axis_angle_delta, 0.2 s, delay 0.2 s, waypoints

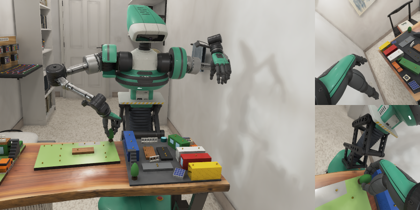R 311 -199 827, -1 3 -100, -77 63 3, 25, tips 15 28 124, 24 68 125, 6 67 125, -11 43 56, -22 42 51. L 360 328 1126, 0 -1 -100, -100 1 0, 96, tips 15 12 123, 21 -106 124, 4 -106 125, -13 -107 122, -28 -104 102. Base. Camera 1654 -231 1336, -95 19 -25, 19 98 5

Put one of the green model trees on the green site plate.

right position: 0.1 0.0 -0.7; rotation: -0.96 -0.29 -0.02 1.0; gripper: 1.1; thumb: 0.1 1.4 -0.4; index: -0.1 -0.8 -0.2; middle: 0.0 -0.7 -0.3; ring: 0.0 0.0 0.0; little: 0.1 0.0 0.0
left position: 0.0 0.0 0.0; rotation: 0.49 0.31 0.81 0.7
base: 0.0 0.0 0.0
